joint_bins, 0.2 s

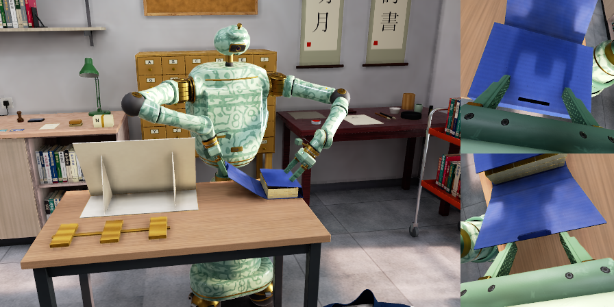R joints 98 51 -120 138 -133 56 4, 318 -121 104, 9 38 -92, 97 -25 -1, 74. L joints 83 55 -108 104 -73 52 -92, 390 155 67, -17 -65 -74, -97 25 0, 91. Torso joints 351. Base. Camera 1808 -616 672, -90 32 -30, 34 94 -1

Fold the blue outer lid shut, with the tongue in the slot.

130 122 146 129 142 123 134 171 128 128 128 128 128 128 128 211 128 128 128 128
